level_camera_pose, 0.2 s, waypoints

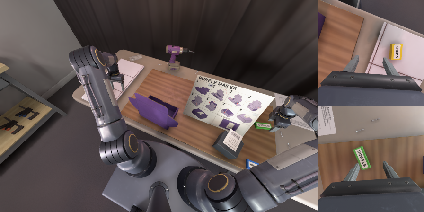R 697 650 263, 22 97 -10, -41 1 -91, 70. L -312 653 559, -6 97 -23, -98 -1 18, 72. Base. Camera 761, 0 85 53, 100 0 0
R674663316522597490459501409070 L422663390494597477402499518072 B500500500

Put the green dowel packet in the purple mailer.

R684667322525597496481500402070 L407664389496597475401499513072
